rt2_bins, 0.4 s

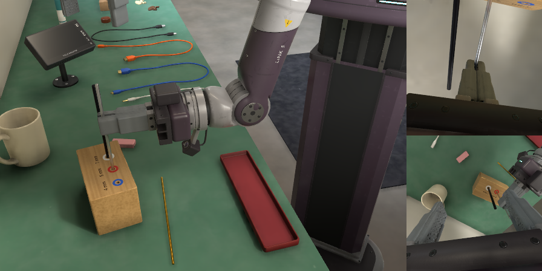R 398 -328 308, 0 0 -100, 0 100 0, 94. L 483 -254 172, 69 -72 -1, 72 69 -1, 4. Camera 844 147 515, -69 -43 -58, -52 86 -2

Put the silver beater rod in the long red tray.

0 128 128 128 128 128 128 0 127 130 173 135 134 128 254
